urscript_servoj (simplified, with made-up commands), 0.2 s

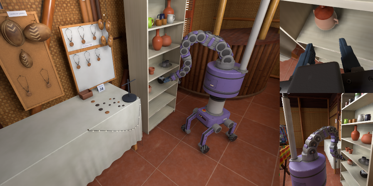R joints 40 22 -4 34 4 -27 6, 456 -355 731, 64 -53 -56, -64 -77 0, 50. Torso joints 44. Base. Camera 1273 975 1521, -30 -80 -52, -93 37 -4
servoj([0.6989, 0.3881, -0.0706, 0.5968, 0.0756, -0.4631, 0.0997])
rq_move(119)
set_torso([0.044])
set_base([0.000, 0.000, 0.0000])

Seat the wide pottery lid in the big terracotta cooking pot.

servoj([0.7054, 0.4559, -0.0691, 0.5735, 0.0953, -0.5344, 0.0803])
set_base([0.000, 0.000, -0.0001])
